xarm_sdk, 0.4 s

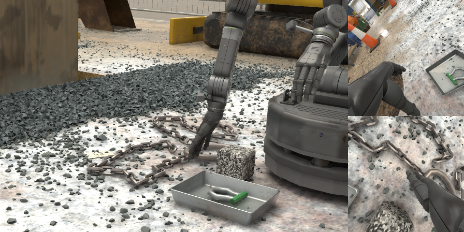R 226 -362 67, 13 55 -82, -3 -83 -56, 29, tips 55 104 74, 27 143 97, 4 153 102, -17 145 98, -39 121 88. L 367 -30 343, 0 0 -100, -100 0 0, 96, tips 15 12 123, 21 -106 124, 4 -106 125, -13 -107 122, -28 -104 102. Camera 1733 432 621, -82 -52 -25, -55 83 5
right.set_servo_cartesian([225.6, -361.9, 67.2, -145.8, -5.0, -5.5])
right.set_gripper_position(258)
right.move_thumb(55.2, 104.2, 74.1)
right.move_index(26.7, 143.5, 97.0)
right.move_middle(4.3, 153.1, 101.7)
right.move_ring(-17.2, 144.6, 97.6)
right.move_little(-39.5, 120.7, 88.1)
left.set_servo_cartesian([367.4, -30.1, 343.3, 179.9, 0.1, -90.0])
left.set_gripper_position(850)
left.move_thumb(15.0, 12.0, 123.1)
left.move_index(21.1, -105.7, 124.2)
left.move_middle(4.0, -106.2, 125.3)
left.move_ring(-12.6, -106.9, 121.5)
left.move_little(-28.2, -104.4, 102.2)

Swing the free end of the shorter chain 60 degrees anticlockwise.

right.set_servo_cartesian([210.8, -384.5, 62.9, -148.0, -1.8, 3.6])
right.set_gripper_position(255)
right.move_thumb(55.4, 104.1, 74.7)
right.move_index(26.5, 143.7, 97.1)
right.move_middle(4.3, 152.7, 102.1)
right.move_ring(-17.1, 144.8, 97.5)
right.move_little(-39.6, 122.4, 85.5)
left.set_servo_cartesian([367.5, -30.2, 343.2, 179.9, 0.1, -90.0])
